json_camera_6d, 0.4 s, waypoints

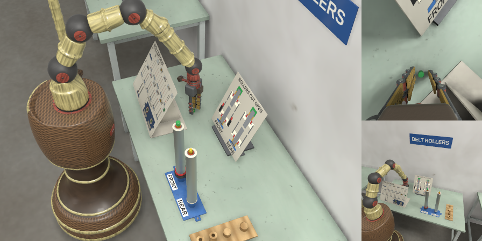R 68 -65 2125, 3 69 72, -52 63 -58, 39. Base. Camera 1539, -3 -68 -73
{"arm": {"position": [0.068, -0.065, 2.125], "rotation": [0.856, 0.357, -0.373, -0.516, 0.631, -0.580], "gripper": 0.039}, "base": [0.000, 0.000, 0.000]}

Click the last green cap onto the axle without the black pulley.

{"arm": {"position": [0.068, -0.061, 2.129], "rotation": [0.856, 0.354, -0.377, -0.516, 0.634, -0.577], "gripper": 0.025}, "base": [0.000, 0.000, 0.000]}
